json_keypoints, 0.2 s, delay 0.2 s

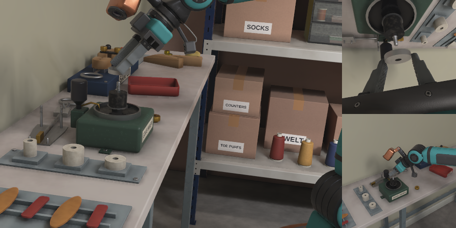R 471 493 169, 44 52 -73, -77 64 0, 46. Camera -197 1373 414, 49 -82 -30, -84 -53 7
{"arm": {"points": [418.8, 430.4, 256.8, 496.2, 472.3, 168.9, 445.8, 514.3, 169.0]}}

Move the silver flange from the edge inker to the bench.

{"arm": {"points": [449.3, 398.0, 269.3, 525.7, 438.6, 181.6, 485.5, 477.0, 182.0]}}
